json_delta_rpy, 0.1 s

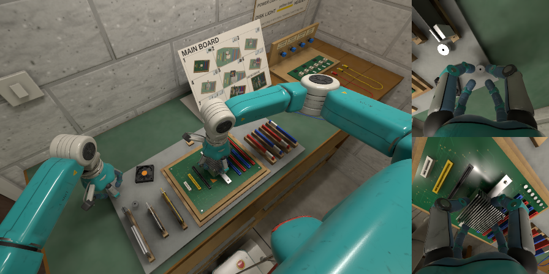R 428 -57 943, 1 0 -100, -7 -100 0, 52, tips 0 -33 122, 33 0 122, 0 33 122, -33 0 122. L 542 255 931, -1 0 -100, -28 96 0, 30, tips 0 21 123, 22 0 123, 0 -22 123, -22 0 123. Base. Camera 158 162 1521, 51 -35 -79, -58 -81 -2

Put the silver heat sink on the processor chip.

{"right": {"position": {"x": -0.1, "y": -0.1, "z": -1.4}, "grip": 0.30}}
